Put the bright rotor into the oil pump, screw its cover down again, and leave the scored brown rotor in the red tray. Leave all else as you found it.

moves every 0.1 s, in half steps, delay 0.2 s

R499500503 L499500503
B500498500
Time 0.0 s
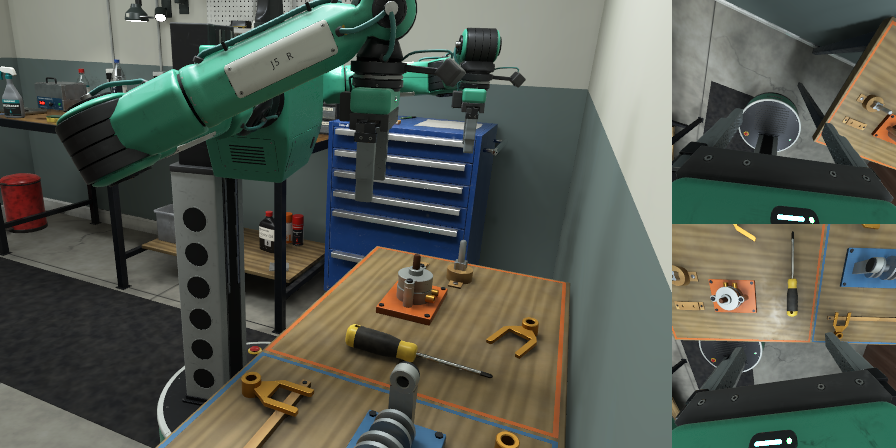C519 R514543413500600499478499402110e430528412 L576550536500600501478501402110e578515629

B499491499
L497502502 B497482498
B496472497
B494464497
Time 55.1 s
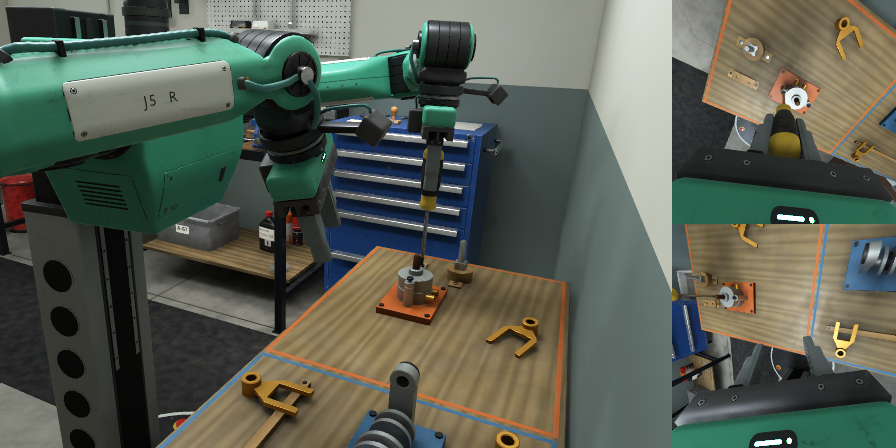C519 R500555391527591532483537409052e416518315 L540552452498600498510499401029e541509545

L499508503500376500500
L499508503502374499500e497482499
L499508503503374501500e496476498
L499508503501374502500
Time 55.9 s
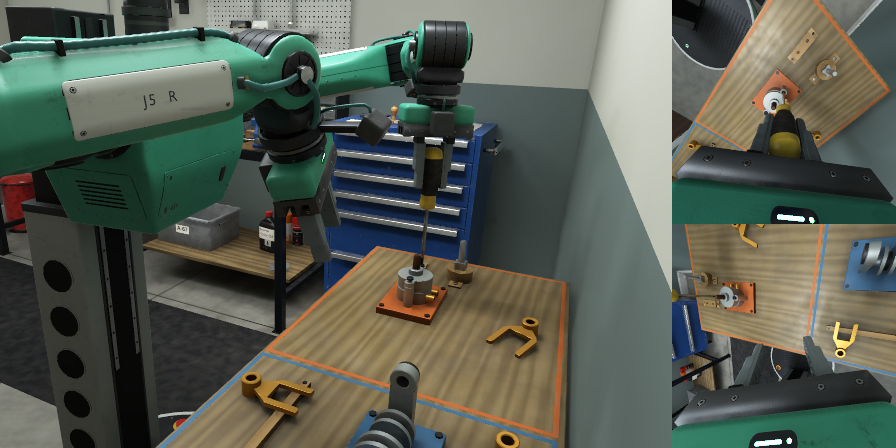C519 R500555391527591532483537409052e416518315 L540552452501600498595500532029e540502546

L499508503501374502500e495476492
L498506504501376502500
L498506504501374502500
L498506504503374501500
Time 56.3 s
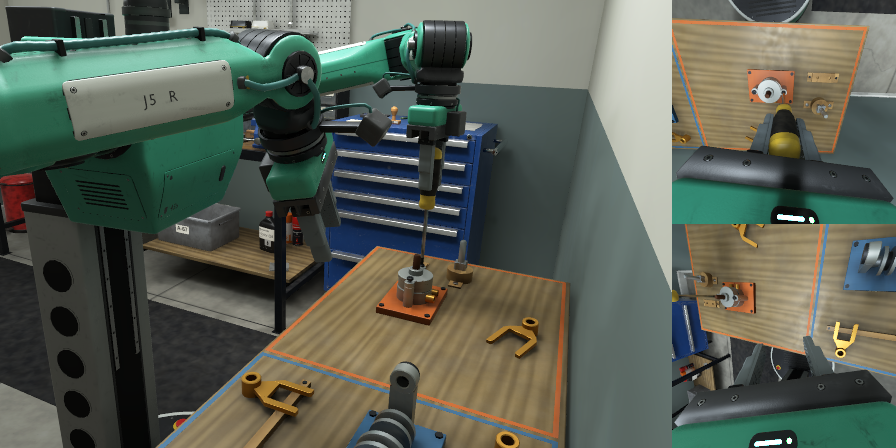C519 R500555391527591532483537409052e416518315 L540552452501600500534500594029e538497545

L498506504503372501500
L498506504500382500500
L498496504500424500500
L499488503500480500500
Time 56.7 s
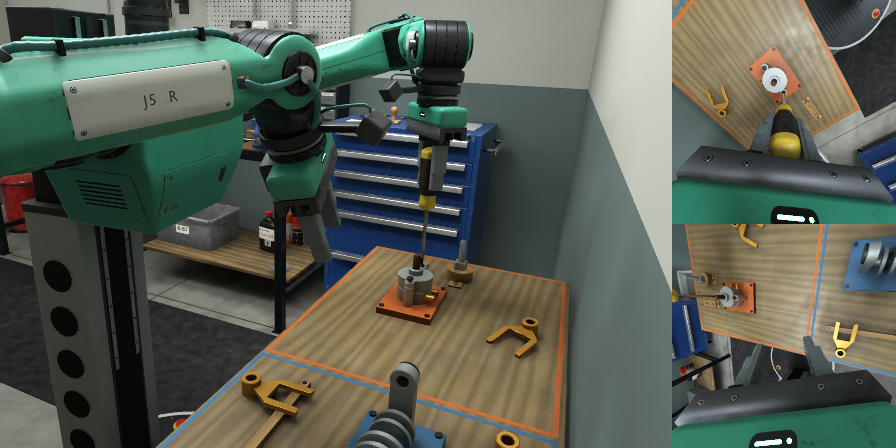C519 R500555391527591532483537409052e415518315 L540552452501600501447499585029e537492544

L499486503502544499500
L498490501502594499500e504512500
L497496502499618498500e507522500
L499498503499624498500
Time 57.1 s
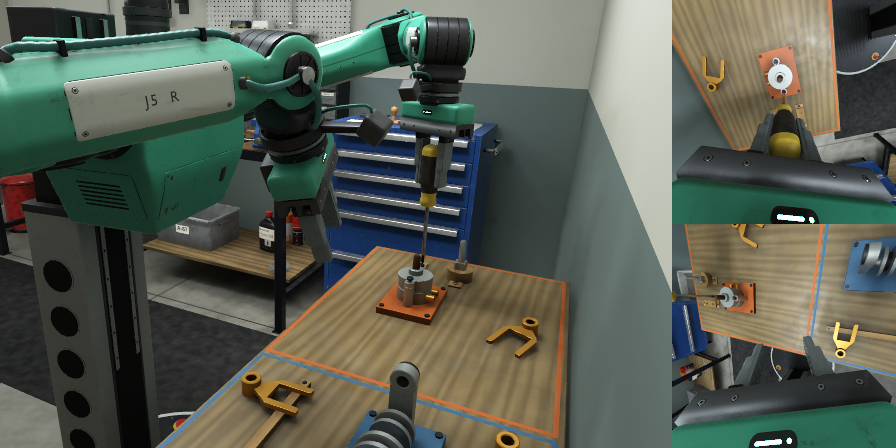C519 R501555391527591532483537409052e415518315 L540551452501600502448499585029e537493544

L499498503499624498500
L499500503500624500500
L498498501500624500500e506522501
L498498501499626498500
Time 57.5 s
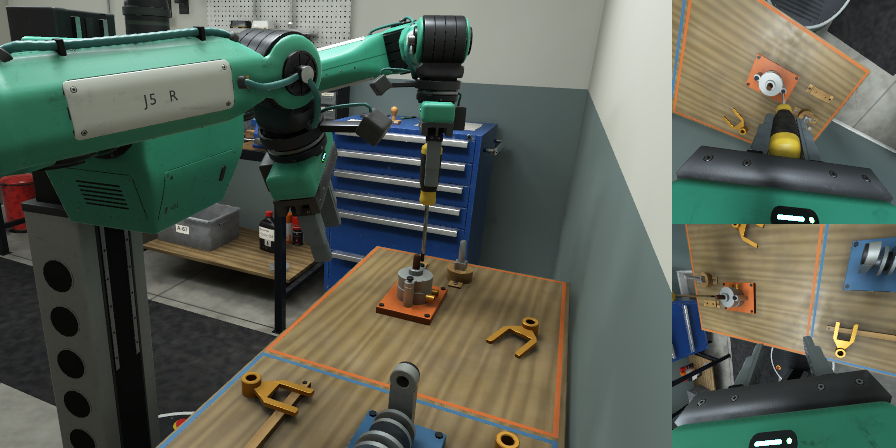C519 R501555391527591532483537409052e415518315 L541550452502600500533499594029e539498545

L497498502499624498500
L498498504499626498500
L498498504500626500500e504520500
L499498503500624500500
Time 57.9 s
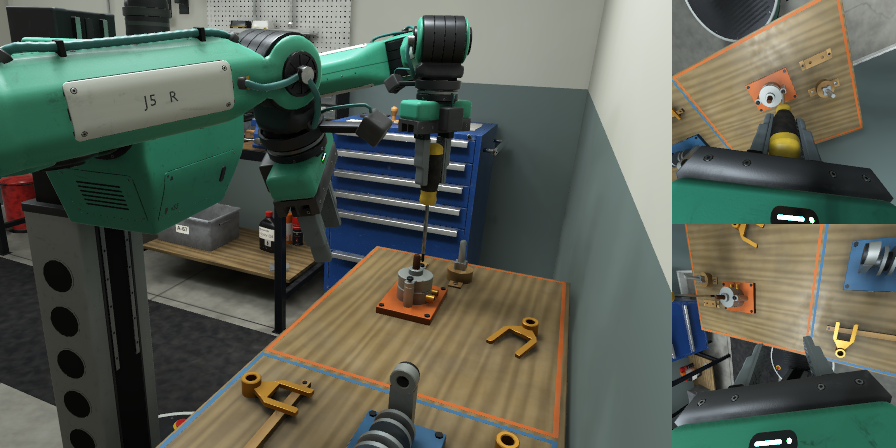C519 R500555391527591532483537409052e415518315 L540551452501600499594499533029e540503545

L498498501499622498500
L497498502499624498500
L497500502499626498500e503516498
L498498504500624500500
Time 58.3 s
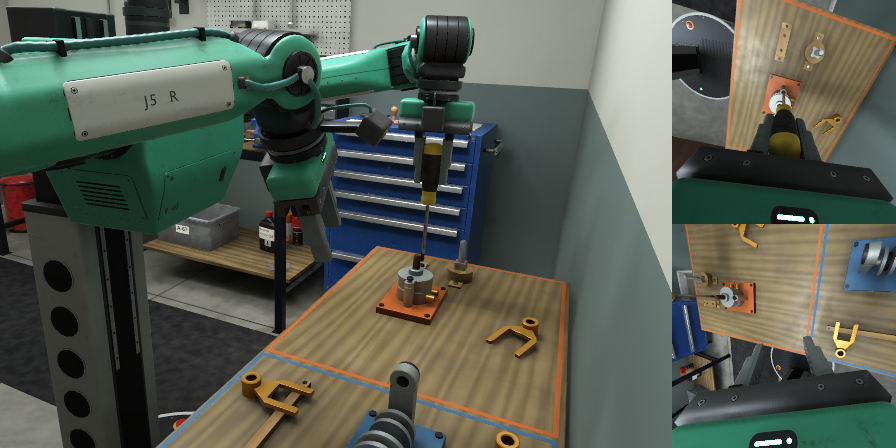C519 R500555391527591532483537409052e415518315 L540550452500600498584499447029e541507545

L498498504500626500500
L497500502499626498500
L499500503499626498500
L499500503499624498500e502510492
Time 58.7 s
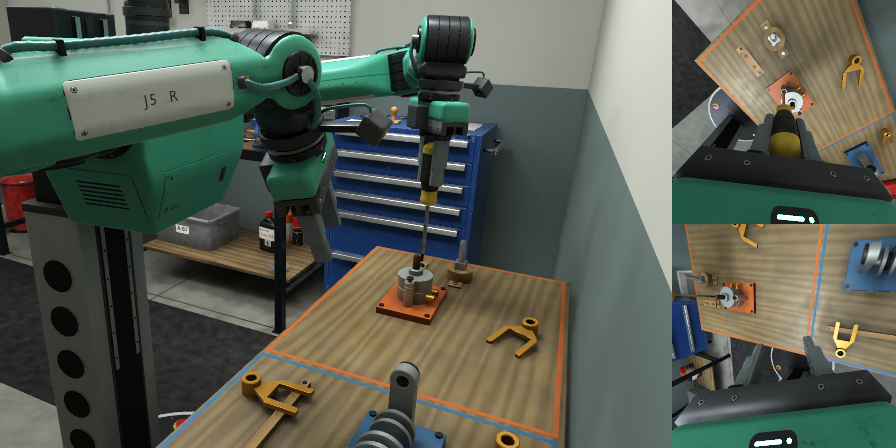C519 R500555391527591532483537409052e415518315 L540550452498600499511499401029e541510544

L498500504499624498500
L498500504501616497500
L499500503502574499500
L499498503500530500500
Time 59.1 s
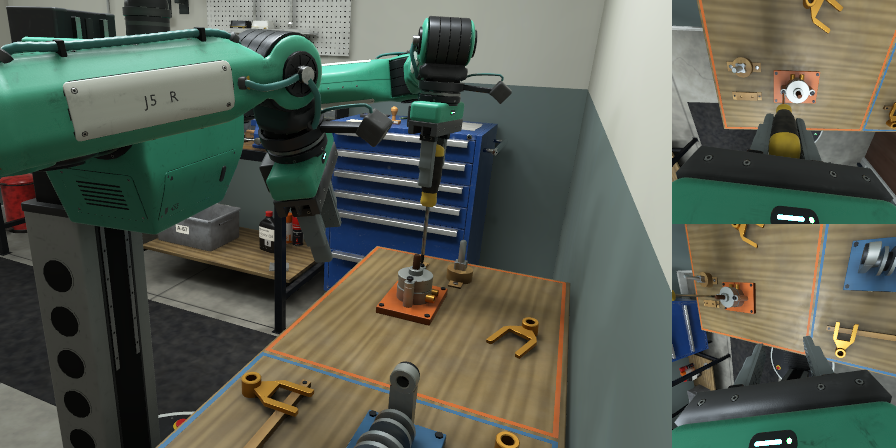C519 R500555391527591532483537409052e415518315 L540551452498600500429498429029e542513543

hold
hold
L497506502500496500500
L498514501500486500500
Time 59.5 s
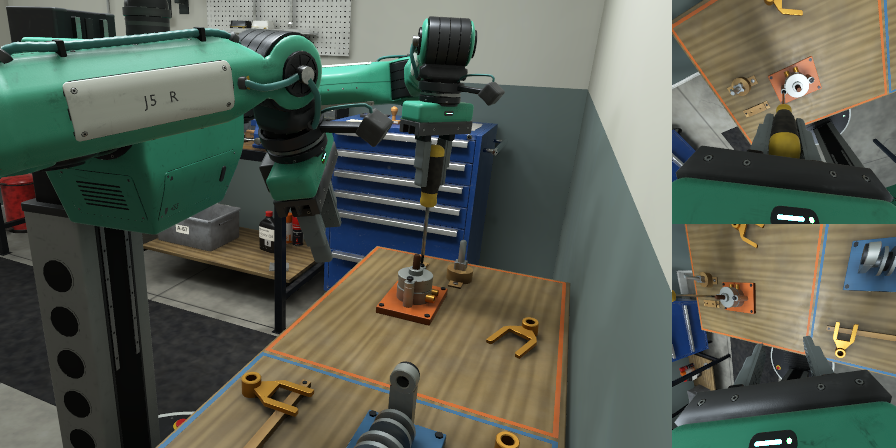C519 R501555391527591532483537409052e415518315 L540551452498600501415499447029e542513543

L498512501500448500500
L499508503500408500500
L499506503500384500500
L499506503500378500500
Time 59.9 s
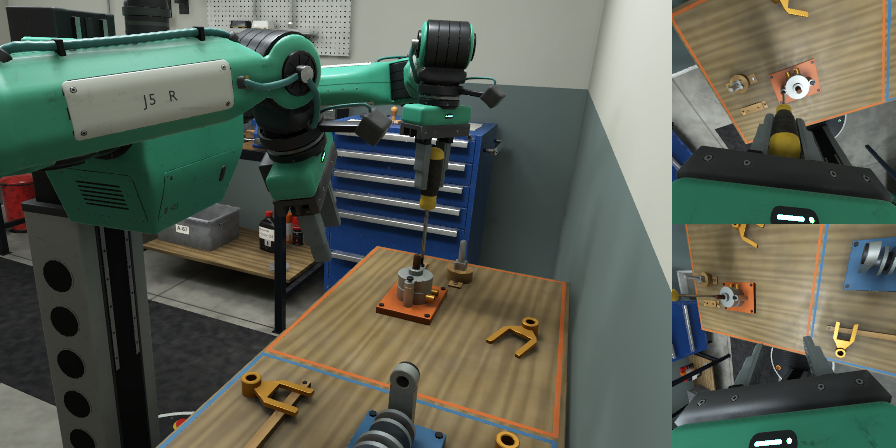C519 R500555391527591532483537409052e415518315 L540552452498600500430499428029e542513543

L499506503500376500500e498484504
L499506503500374500500
L500506504501372502500
L500506504501374502500
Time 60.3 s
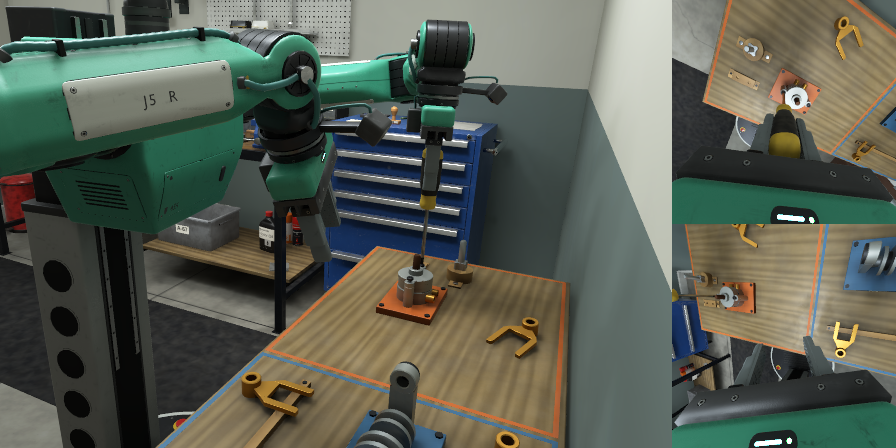C519 R500555391527591532483537409052e416518315 L540552452499600499510499400029e541510544

L500506504501374502500
L499506503503372501500
L499506503503372501500e497480499
L499506503503374501500
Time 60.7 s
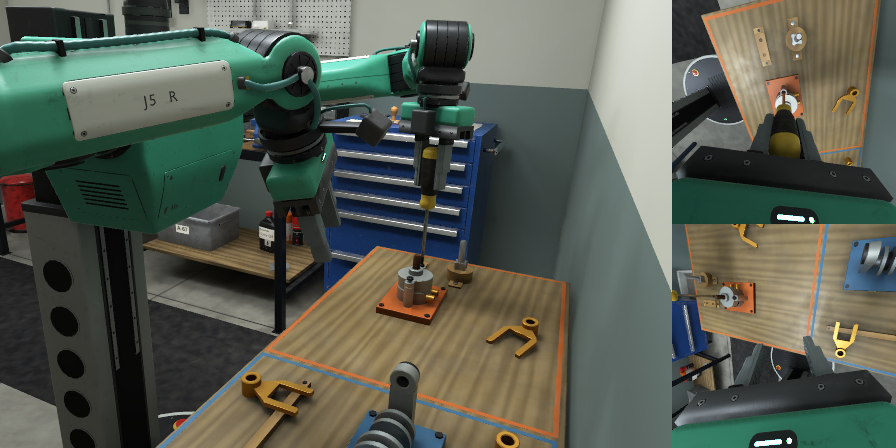C519 R500555391527591532483537409052e415518315 L540552452499600498584499446029e541508545

L498506504500374500500
L498506504500374500500
L499506506501374502500
L499506503501374502500e496480493
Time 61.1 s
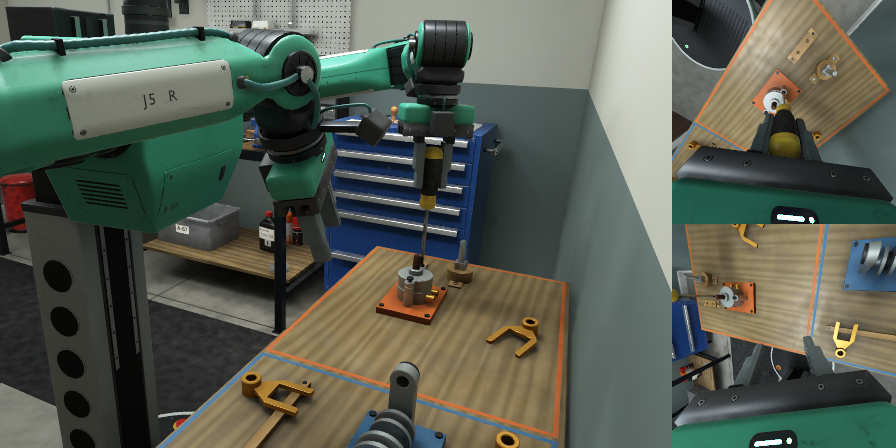C519 R500555391527591532483537409052e415517315 L540552452501600498594499533029e540504545

L499506503501374502500
L498506504501374502500
L498506504501374502500
L498506504501374502500
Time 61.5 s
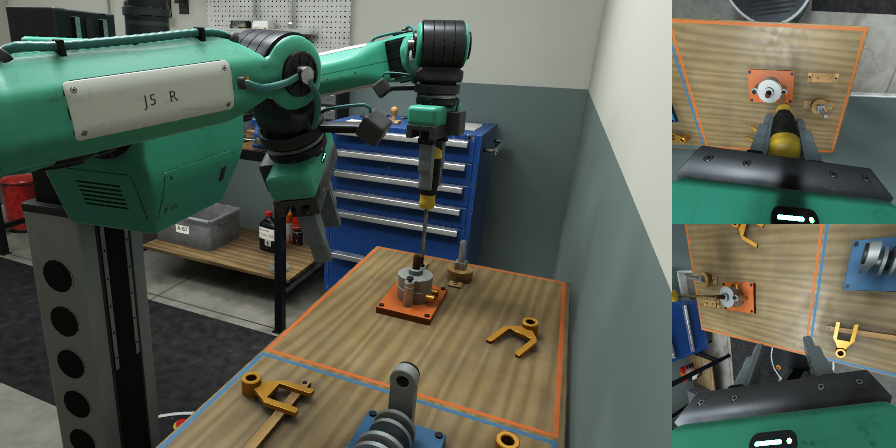C519 R500555391527591532483537409052e415518315 L540552452502600500534500594029e539499545

L498506504501374502500e494478494
L498504504501382502500
L498496504500422500500
L498486504500476500500
